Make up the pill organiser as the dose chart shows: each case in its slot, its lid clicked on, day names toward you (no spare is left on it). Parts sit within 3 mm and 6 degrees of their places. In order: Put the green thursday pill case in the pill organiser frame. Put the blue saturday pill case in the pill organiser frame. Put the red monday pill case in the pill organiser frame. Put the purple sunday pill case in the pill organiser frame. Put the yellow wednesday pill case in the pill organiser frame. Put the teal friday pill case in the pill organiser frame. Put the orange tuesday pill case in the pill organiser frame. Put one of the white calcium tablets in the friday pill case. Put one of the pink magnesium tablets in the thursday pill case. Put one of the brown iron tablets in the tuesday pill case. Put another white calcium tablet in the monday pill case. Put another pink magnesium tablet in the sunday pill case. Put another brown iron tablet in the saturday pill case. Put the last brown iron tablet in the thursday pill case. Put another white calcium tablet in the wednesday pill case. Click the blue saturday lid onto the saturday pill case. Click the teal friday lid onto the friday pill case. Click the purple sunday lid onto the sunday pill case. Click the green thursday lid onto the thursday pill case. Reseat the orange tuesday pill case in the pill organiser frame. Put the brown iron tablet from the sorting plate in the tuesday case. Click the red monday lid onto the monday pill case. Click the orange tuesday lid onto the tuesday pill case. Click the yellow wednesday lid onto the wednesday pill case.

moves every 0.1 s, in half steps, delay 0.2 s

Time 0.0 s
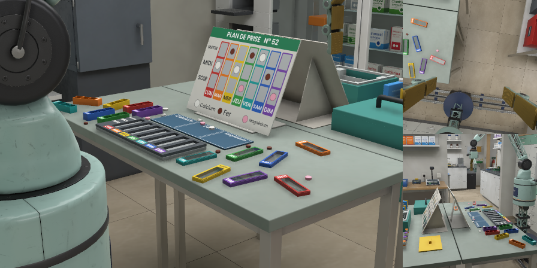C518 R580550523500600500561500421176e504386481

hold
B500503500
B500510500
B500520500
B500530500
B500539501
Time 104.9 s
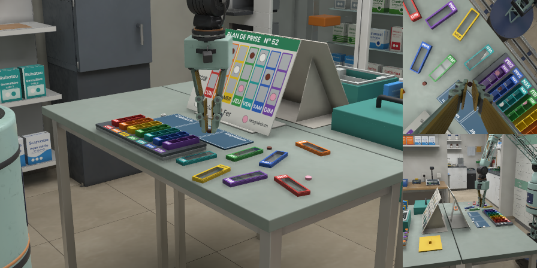C518 R501616651501600501402500517013e464426611

R427500568501492502500
R427502570502490504500
R427504565502490504500
R432506561503492501500
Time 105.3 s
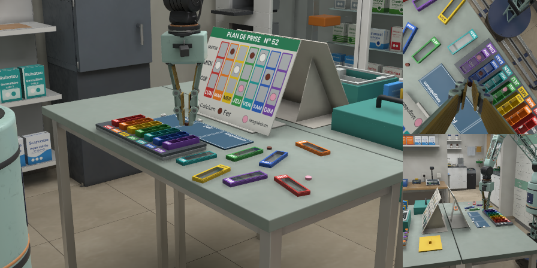C518 R485616665501600499401501511013e452428620

R450518547503494501500
R466526530504496503500
R485524514
R496512504503498501500
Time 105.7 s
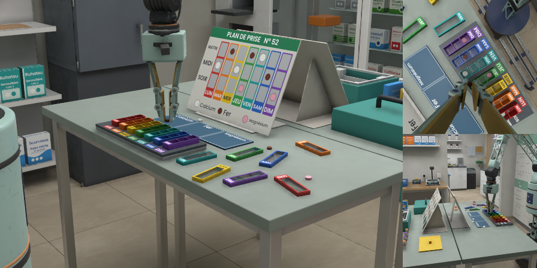C518 R472619677501600499400501505013e444431628

hold
R500502500501500502500
hold
hold
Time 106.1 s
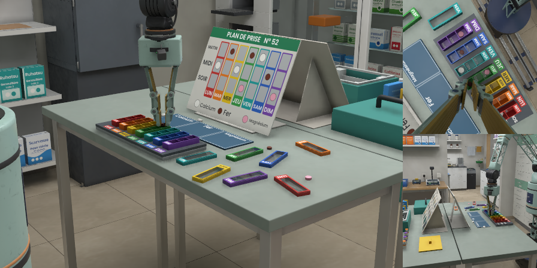C518 R471621678501600500400501504013e445432629

hold
R502500499500500500509
hold
R500500500
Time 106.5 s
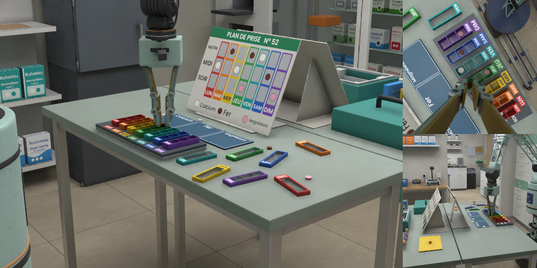C518 R471621678500600500400500504013e445433629

hold
hold
hold
R499498503
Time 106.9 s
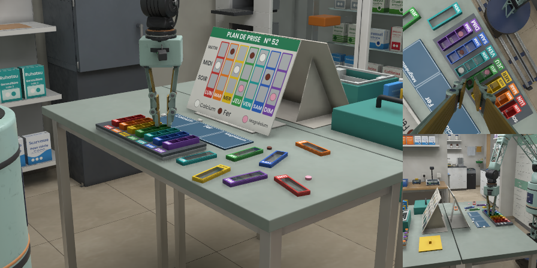C518 R471621678500600500400500504023e445433629

R499484512500496500500
R498472528500490500509
R496476560500480500500
R494490588500470500500
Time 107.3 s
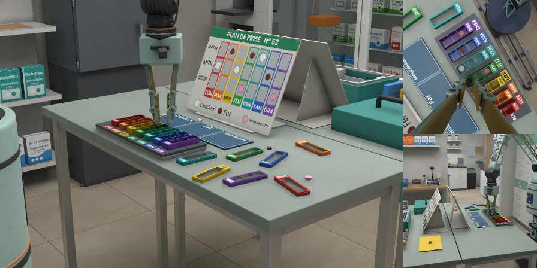C518 R470618681500600500400500501023e444431628

R494500601500464500500
R494500604500464500500
R494500604502464499500
R495502603504464498500
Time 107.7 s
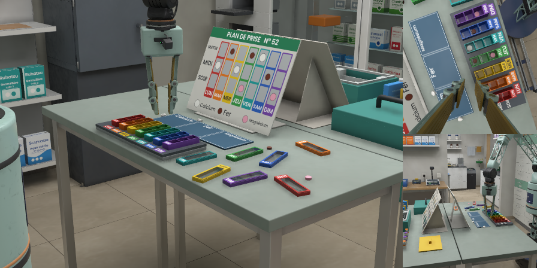C518 R469616701500600499403499476032e440439636

R494502601504464500500
R494502599504466500500
R495506585504470500500
R495510565504476500500
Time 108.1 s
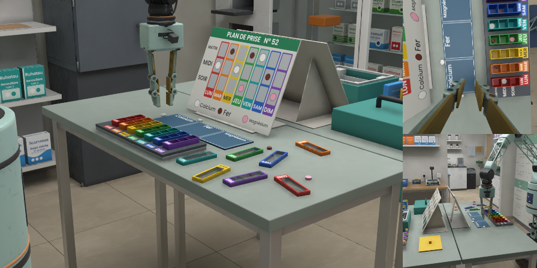C518 R468616723500600498413499451032e437450645

R498514541506484499500
R501516520506492499500
hold
R500504500
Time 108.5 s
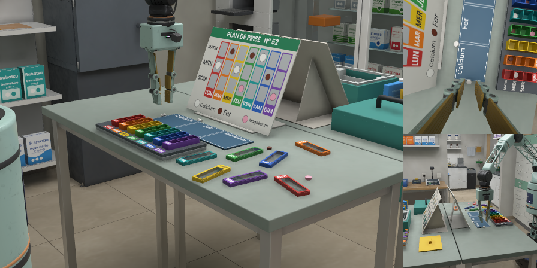C518 R467619733500600499420499440032e436458650

R500502500502500499500
R500500500
hold
hold
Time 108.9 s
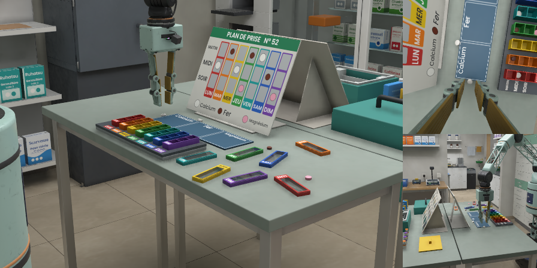C518 R467619733500600500420500440032e436458650

hold
R500518500
R500534500
R500544500
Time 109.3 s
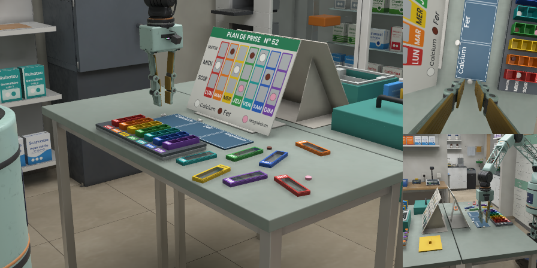C518 R467620733500600500420500440032e436458650

R500540500
R500526500
R500514500
hold
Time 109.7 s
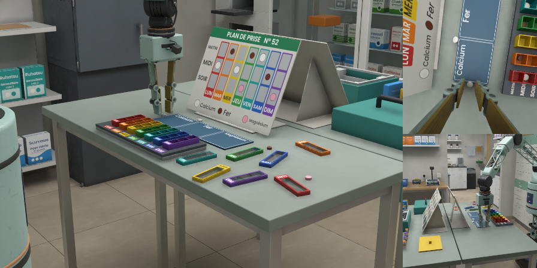C518 R467629733500600500420500440032e437464652

hold
hold
R500500500500500500468
hold
hold
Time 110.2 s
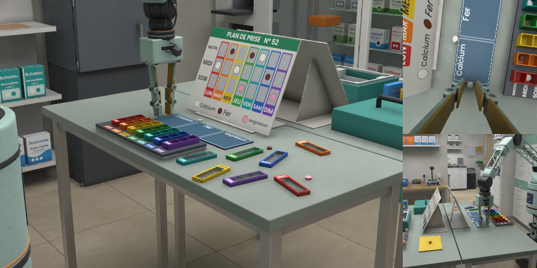C518 R467629733500600500420500440032e437464652

hold
hold
hold
hold
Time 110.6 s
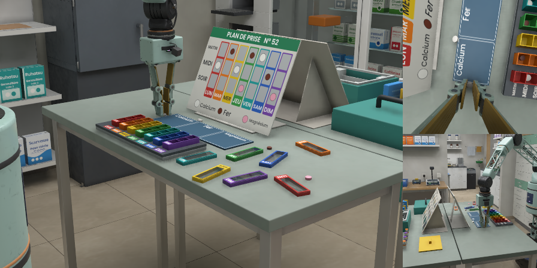C518 R467629733500600500420500440016e437464652

hold
R499478498
R499456494
R496440473
R491442451
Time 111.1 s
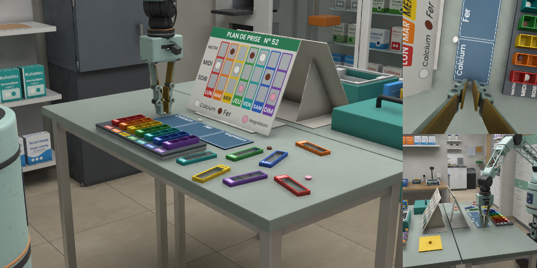C518 R467624733500600501420501440016e436460651

R485462425
R482482411
R482500406
R482500406
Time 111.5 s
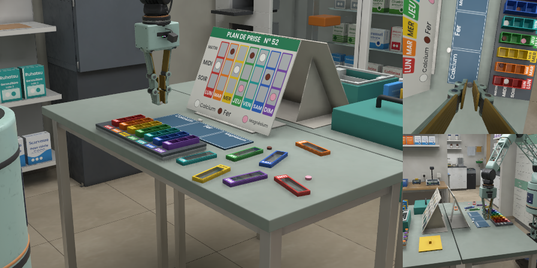C518 R464616718501600502420502440016e435444642

R482500406
R482500406
R482502406
R484506414
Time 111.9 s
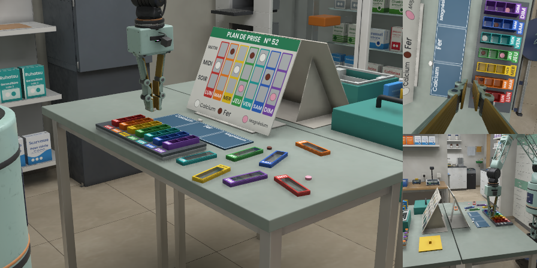C518 R460616697501600502420502440016e435434635

R488520435
R494528461
R496524484
R498512496
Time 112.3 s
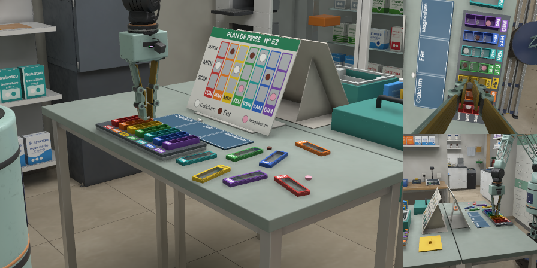C518 R458619683500600501420501440016e436430631

hold
R500502500
hold
hold
